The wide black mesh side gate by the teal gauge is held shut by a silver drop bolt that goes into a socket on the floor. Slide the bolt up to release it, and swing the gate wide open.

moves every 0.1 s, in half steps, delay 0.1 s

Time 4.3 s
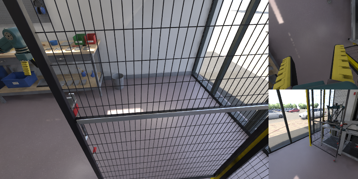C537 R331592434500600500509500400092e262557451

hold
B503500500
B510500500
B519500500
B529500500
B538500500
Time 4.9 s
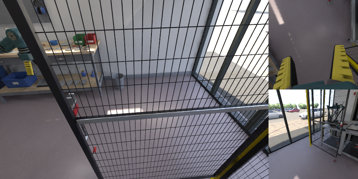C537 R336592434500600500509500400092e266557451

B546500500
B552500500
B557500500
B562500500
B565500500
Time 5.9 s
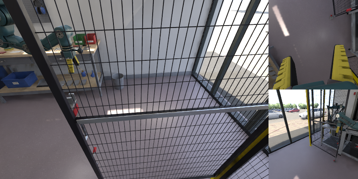C537 R401592440500600500509500400092e329557457

B554500499
B547500500
B540500500
B532500500
B522500500
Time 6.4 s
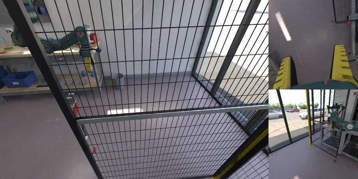C537 R428592442500600500509500400092e357557459

B513500500
hold
hold
hold
hold
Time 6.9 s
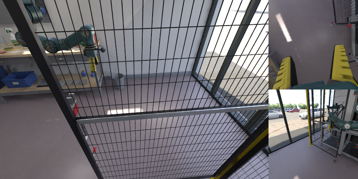C537 R433592443500600500509500400092e364557460

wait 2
R500504500
R500512500e500512500
R500522500e500524500
R500530500e500532500
R500538500e500536500
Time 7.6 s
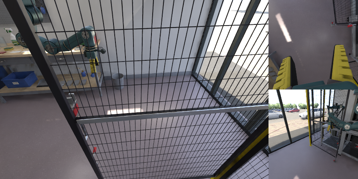C537 R433595443500600500509500400092e364560460

R500548500e497540501
R500546500e497540501
R500540500e500540500
R500538500e500540500
R500540500e500540500
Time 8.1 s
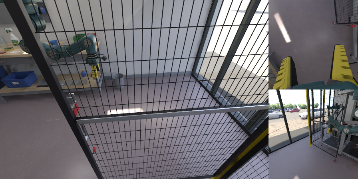C537 R433607443500600500509500400092e363571460

R500540500e500540500
R500538500e500540500
R500538500e500540500
R500538500e500538500
R500538500e500536500
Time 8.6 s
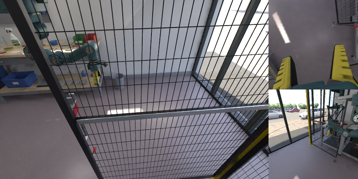C537 R433617443500600500509500400092e363582460

R500536500e500536500
R500536500e500536500
R500534500e500536500
R500534500e500536500
R500536500e500536500
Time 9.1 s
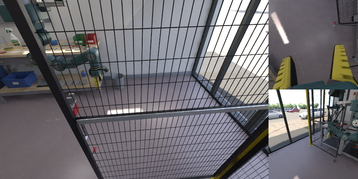C537 R433628443500600500509500400092e363592460

R500536500e500536500
R500536500e500536500
R500534500e500536500
R500534500e500536500
R500536500e500536500
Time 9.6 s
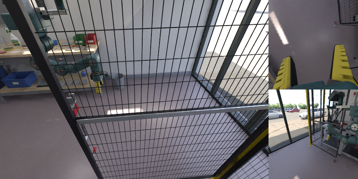C537 R433637443500600500509500400092e363602460

R500536500e500536500
R500534500e500534500
R500526500e500530500
R500516500e503526499
R500508500
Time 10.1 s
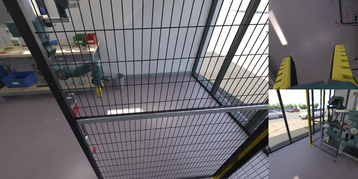C537 R433647443500600500509500400092e363612460

hold
hold
hold
hold
R497510480503510495468
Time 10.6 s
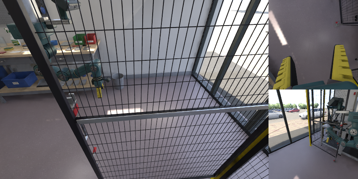C537 R433648443500600500509500400092e364613460

R496522457506522489500
R492534434509534487500
R494540422512542481500
R493544415513544480500
R492544412510544481500
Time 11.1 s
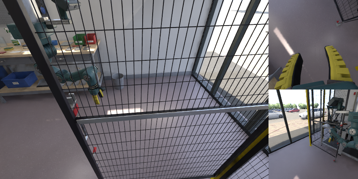C537 R431656427513599507481509402060e359616457

R492544412510546481500
R492544412511546479500
R492544412511546479500
R494544413511546479500
R494544413510546481500
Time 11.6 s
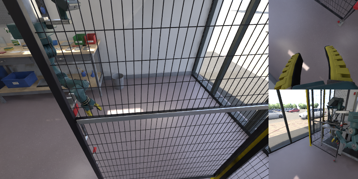C537 R429669403535593508445527421060e357620453

R492542412510546481500
R492542412509546478500
R492544412509546480500
R492544412510546481500
R492542412511546479500
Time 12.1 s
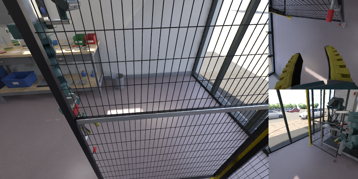C537 R427681379553585499424547454060e359624446

R490542411510546481500
R491542414510544481500
R494532429508536484500
R497522451506526489500
R499512477503514495500
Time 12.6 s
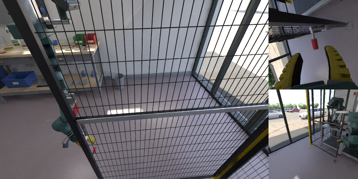C537 R425691357564576486423563490060e362625434

R499504493
hold
hold
R516518499498500499485
R530534498498500499475
R536538496
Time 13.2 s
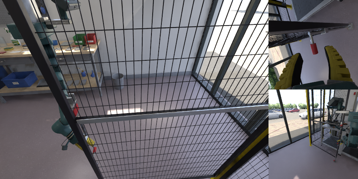C537 R426694355565575483424564493057e363626432

R532536494
R523530494
R518520496
R510510498
R503504499
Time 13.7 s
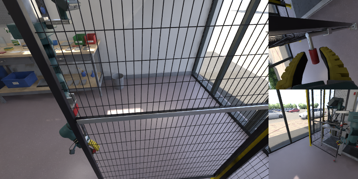C537 R434703354565574483424565493036e369625425

hold
R500500500500500500463
hold
hold
hold
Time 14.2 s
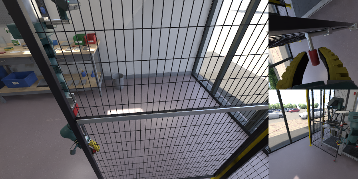C537 R434703354565574483424565493030e369625425

hold
R504496497500500500500
R504494497
R504484497
R504470497
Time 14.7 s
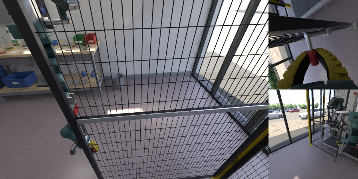C537 R434704354564575483424564493015e370625425

R504460497
R504456497
R504460497
R502468496
R503480495
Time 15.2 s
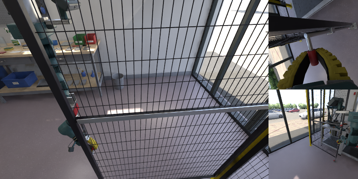C537 R434696354564575483423564493015e368624428

hold
hold
R503492506498502499500
R502492517
R504492531500504500500
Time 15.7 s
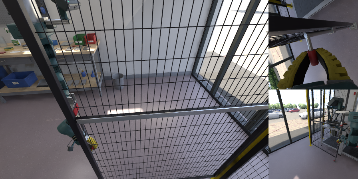C537 R434694354564575483424564494015e367624429

R503494542500504500500
R503494554498506499500
R506494566498508499500
R506490582500508500500
R507490594500508500500
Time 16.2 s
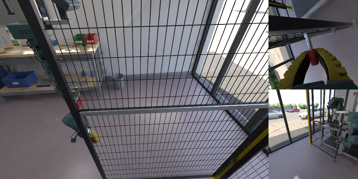C537 R433694365563575480423564497014e361628442

R511490599499510497500
R513490600499510497500
R515490601498510499500
R517490600498508499500
R521490602498508499500
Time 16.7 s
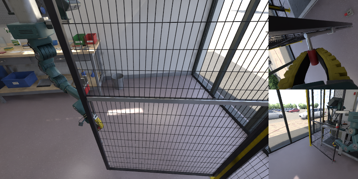C537 R435694395560575472423564507015e347628459

R522490600500510500500
R525490602501510498500
R527488603501508498500
R530488602500508500500
R531488600498510499500
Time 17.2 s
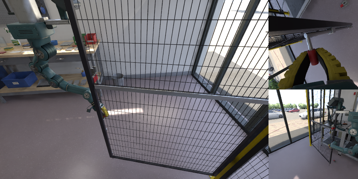C537 R441693424557575466425564515015e339630461

R533488599498510499500
R536488598500510500500
R536496594500508500500
R536504587500508500500
R531516570502506501500
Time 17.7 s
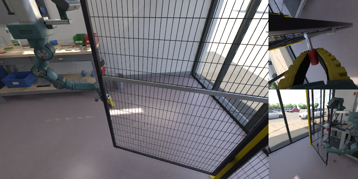C537 R448693448553574460427564522015e348633461

R525528556501506503500
R518532539
R515532528499502502500
R509530516499502502500
R507534504501502503527
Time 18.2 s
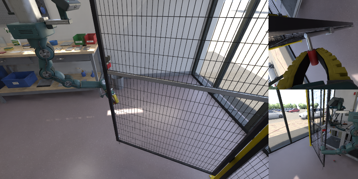C537 R455699466552574457429565527015e360634468

R504524497
hold
hold
R491508495
hold
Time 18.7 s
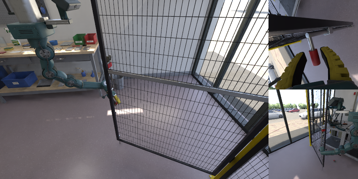C537 R457703468551574457429565528041e363635470

hold
hold
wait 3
R498502499
hold
hold
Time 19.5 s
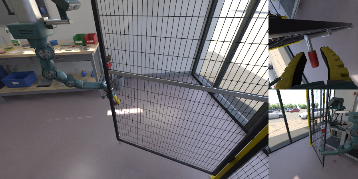C537 R456704467550575457429564528041e362635469

hold
R488480510
R471458521501498498500
R453440525505496496500
R441430525508492493500
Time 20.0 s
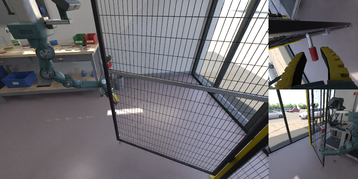C537 R452698470552575458429565528041e358635468

R435422520510488489500
R434422513514486487460
R437424499516484486500
R446426483517484484500
R456428459517482484500
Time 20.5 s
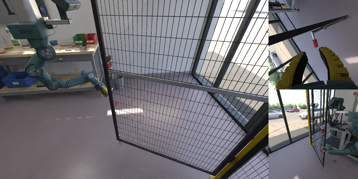C537 R435677473565572476433569527029e336630453

R465432438517482484500
R469432427518482483500
R471434426518482483500
R475440432516486483500
R480446440512490486500
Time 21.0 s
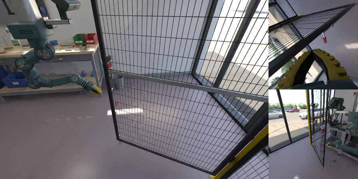C537 R425658456577564500439574529000e309622447

R489448444512488486500
R505442453515486485500
R522430459515484485500
R541422465515482485500
R556420471516480483500
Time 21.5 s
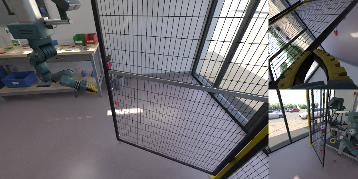C537 R425644443584552516446578532000e313624473

R564418473517480484500
R566418474516482486500
R565418476516484486500
R565418476517484484500
R565418476517482484500
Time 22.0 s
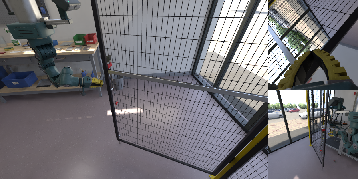C537 R444619435586533539453580536000e342630463

R562420476517484484500
R551434480514488487500
R537452486509490491500
R520474492506496494500
Re521534482
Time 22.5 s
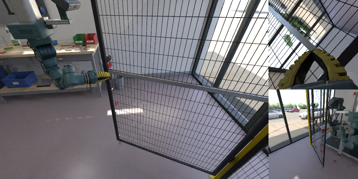C537 R458601430582518554457581540000e361626447

Re515536488
R500502500500500500500
hold
R501500503
R508500520
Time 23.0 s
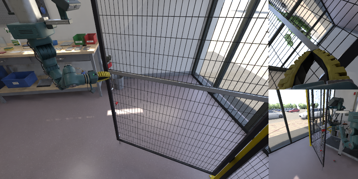C537 R458601430583517554457581540000e362626447

R515500535
R514500537
R510500532
R510500532
R513500536
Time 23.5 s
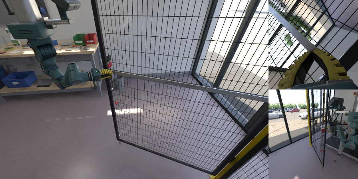C537 R461601439583517554457581540000e361627450

R515500544
R519500558
R523500564
R526500566
R530500572
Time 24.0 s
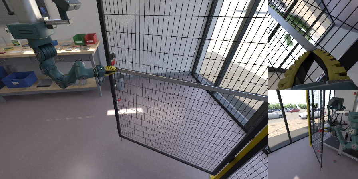C537 R466601453583517553457581540000e360627454

R532500580
R537500588
R543500590
R546500592
R549500591
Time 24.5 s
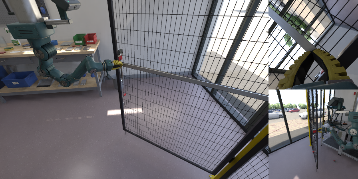C537 R477601475583517553457581540000e363627459

R551500588
R552500586
R553500584
R554500585
R558500583
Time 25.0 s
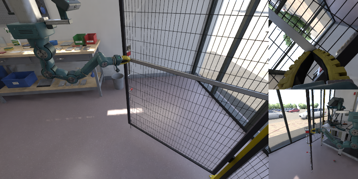C537 R491601500583517554457581540000e373623466

R561500582
R562500580
R563500578
R564500575
R563498569
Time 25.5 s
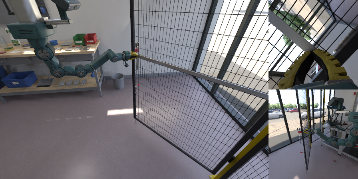C537 R508601522583517554457581540000e388615477

R561498564
R559500559
R556502552
R547500543
R517500518
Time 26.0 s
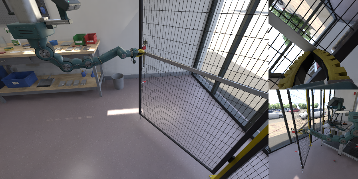C537 R523601538583517554457581540000e403601488

R483502493
R451508472499498502500
R432506462
R419506452502498501500
R409508450500496500500
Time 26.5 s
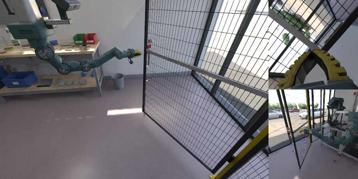C537 R516601536582517554457581540000e397607486

R407508449501496498500
R410506448501496498500
R408506447500496500500
R407506449500496500500
R406508450500496500500
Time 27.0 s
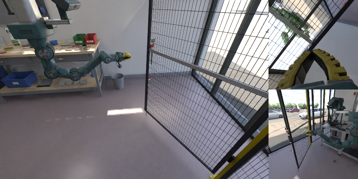C537 R490603522581516557456581539000e375622474

R407508449500496500500
R408506447500496500500
R407508449
R408508451500496500500
R406508450499494502500
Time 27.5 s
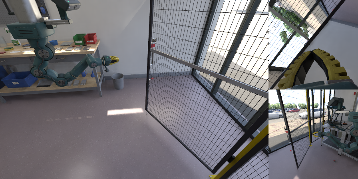C537 R461605506579516559455581538000e351628462

R407506449
R411508451502496501500
R426506461
R445504471500496500500
R472504485
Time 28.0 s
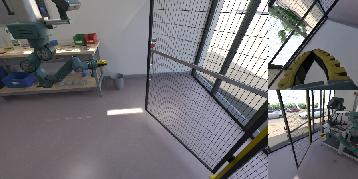C537 R438607494577517561453581537000e325626455

R491502495
Re515540501
hold
hold
hold
